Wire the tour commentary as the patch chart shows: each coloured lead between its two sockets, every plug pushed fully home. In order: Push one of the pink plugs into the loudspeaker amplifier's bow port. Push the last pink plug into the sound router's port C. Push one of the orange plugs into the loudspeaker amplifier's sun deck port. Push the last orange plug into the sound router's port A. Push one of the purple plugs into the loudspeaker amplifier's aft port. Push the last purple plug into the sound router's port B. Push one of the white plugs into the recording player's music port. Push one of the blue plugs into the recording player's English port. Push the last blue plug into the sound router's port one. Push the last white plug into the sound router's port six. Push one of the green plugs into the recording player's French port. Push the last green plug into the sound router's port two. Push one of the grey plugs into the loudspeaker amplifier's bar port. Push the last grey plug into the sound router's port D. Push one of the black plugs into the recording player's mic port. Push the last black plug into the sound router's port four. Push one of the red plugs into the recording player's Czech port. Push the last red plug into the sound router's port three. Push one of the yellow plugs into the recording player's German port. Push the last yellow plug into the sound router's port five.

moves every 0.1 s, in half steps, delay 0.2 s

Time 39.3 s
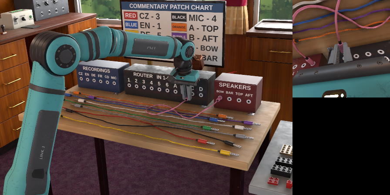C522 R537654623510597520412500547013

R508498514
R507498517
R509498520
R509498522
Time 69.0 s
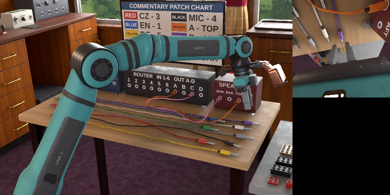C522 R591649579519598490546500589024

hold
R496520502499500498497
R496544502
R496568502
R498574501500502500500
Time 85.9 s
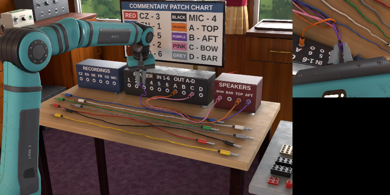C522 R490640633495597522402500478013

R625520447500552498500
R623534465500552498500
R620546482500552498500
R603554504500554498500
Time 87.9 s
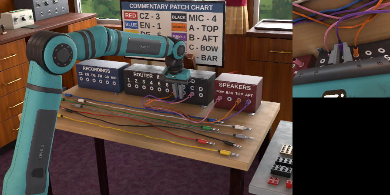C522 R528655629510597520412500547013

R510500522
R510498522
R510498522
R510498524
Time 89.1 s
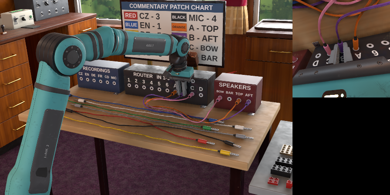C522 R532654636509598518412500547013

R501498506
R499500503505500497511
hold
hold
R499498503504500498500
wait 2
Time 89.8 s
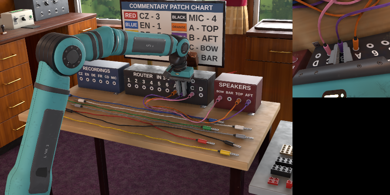C522 R532655636510598519412500547013

R497492495
R492482484
R480468470500498500500
R454448456500490500500
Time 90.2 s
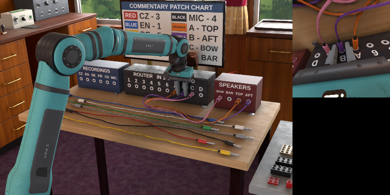C522 R532655636510597520412500547024

R427434452500478500500
R398442468500464500500
R377454489500456500500
R364474513500450500500
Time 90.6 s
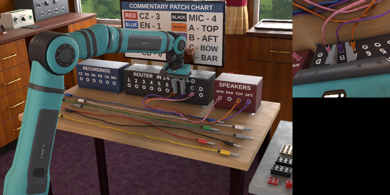C522 R527649631510597520410500544024

R361486526500448500500
R358494534500446500500
R357496539500448502500
R356498540500448502500
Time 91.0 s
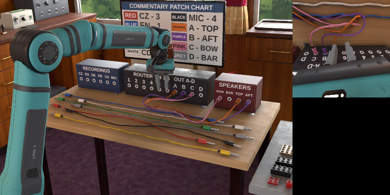C522 R506643632505597522402501517024

R356498540500448502500
R356498539500446502500
R357498539500446502500
R357498539500446502500
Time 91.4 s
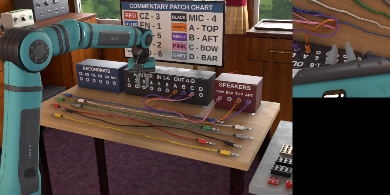C522 R485643638498597522400501490024

R357498539500446502500
R356498538501446502500
R357498537501446503500
R358500538502448501500
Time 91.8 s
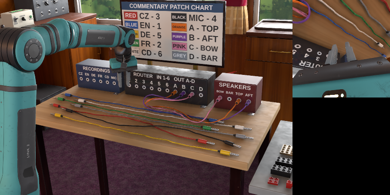C522 R466643643493598521406500466024

R358502537502448501500
R359508537502448501500
R361514535500446503500
R374518533499446502500
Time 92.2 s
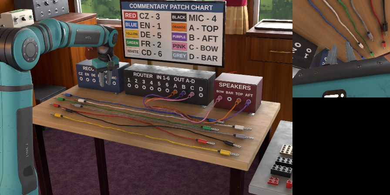C522 R442644650487597518421501439024

R390520528499446501500
R415516520499452501500
R441512513501460502500
R466508506501474502500
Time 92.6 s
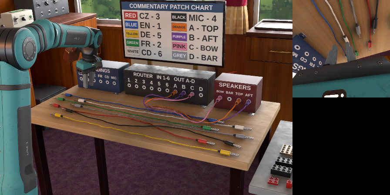C522 R423647655482598513441500419024

R482502501
hold
hold
hold
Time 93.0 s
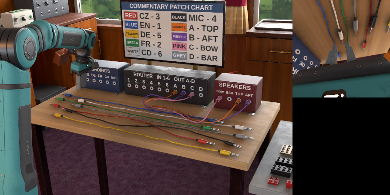C522 R418648656480597511453500412024

hold
R501522497500500500497
R501546497
R501568497
R499574498
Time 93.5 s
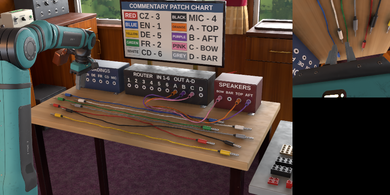C522 R417650656480597511454500411021

R498564496
R499548498500500500495
R501530497
R501518497
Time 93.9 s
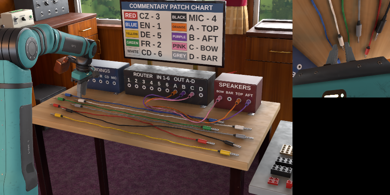C522 R417659656480597511454500411021

R501512497
R499508498
hold
R499502498
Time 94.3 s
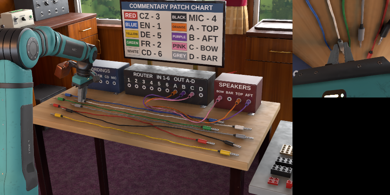C522 R417664656480597510454500411016

hold
R500498496501500502484
hold
R501496497
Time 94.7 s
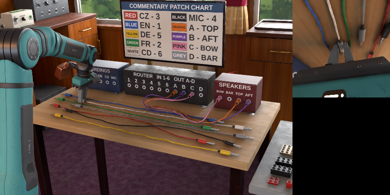C522 R417665656480597510454500411016

hold
hold
hold
R501490497
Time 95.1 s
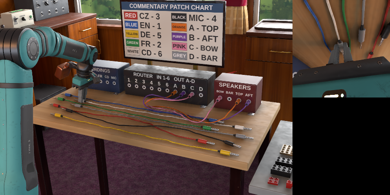C522 R417665656479597511454500411013

R502482499
R504468500500510500500
R505460502500522500500
R506452503500536500500
R509450504502544499500
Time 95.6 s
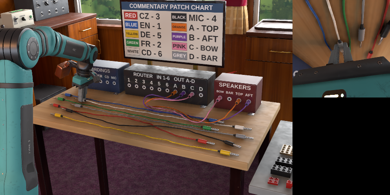C522 R418663656479597511452500412013

R510450505502550499500
R514450505502552499500
R515450506500552500500
R518450507500552500500
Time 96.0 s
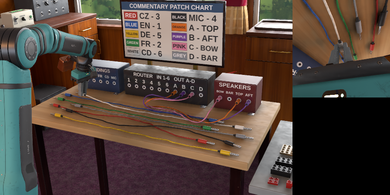C522 R419656657483597515433500425013

R523454510500552500500
R528462512501552498500
R536474515501554498500
R540486519501554498500
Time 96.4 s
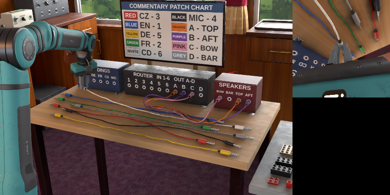C522 R422649659487597519416499446013

R540498522500554500500
R539506527500552500500
R535512528500552500500
R533514531500552498500
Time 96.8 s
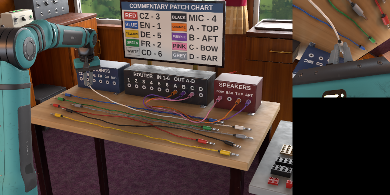C522 R428647662493597522404500472013

R530516534500552498500
R528516535502554498500
R527518535502554500500
R525518533502554500500
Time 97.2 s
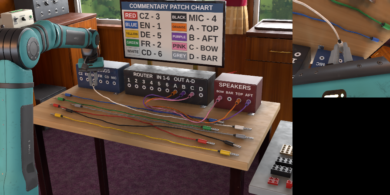C522 R433650667500597522400500499013

R523518530500552500500
R521514527500552500500
R515508519500546498500
R510506512499538498500
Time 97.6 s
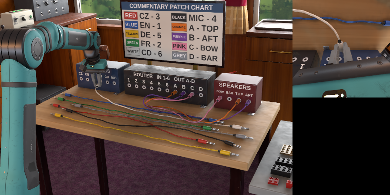C522 R436653673506597522404500527013

R507502506500526500500
hold
hold
hold
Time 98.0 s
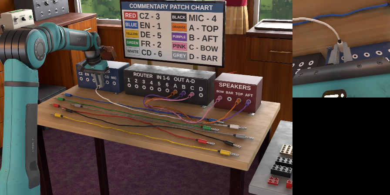C522 R438654675510597520410500544013

hold
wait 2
R501498502
R504498507
R506498511
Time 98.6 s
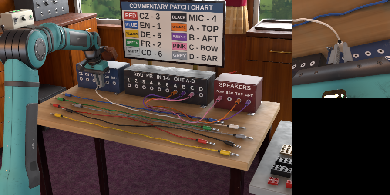C522 R438654675510597520412500547013

R507498512
R507498512
R508498514
R510498515
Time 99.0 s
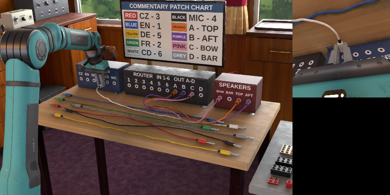C522 R439654677510597520412500547013

R510498519
R510496519
R511496521
R512496523502500499500
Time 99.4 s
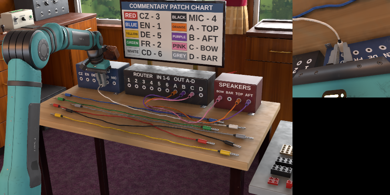C522 R441654680510598520412500547013

R512496523
R512496523
R512498523
R509496516
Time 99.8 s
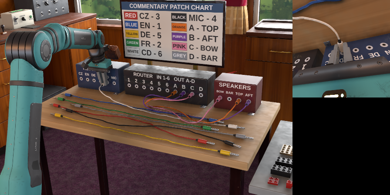C522 R442654682510598519412500547013

hold
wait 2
R502496504
R501496502504500498511
R500496500
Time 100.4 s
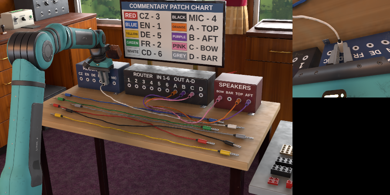C522 R443654684510598518412500547013

hold
hold
hold
R496492493
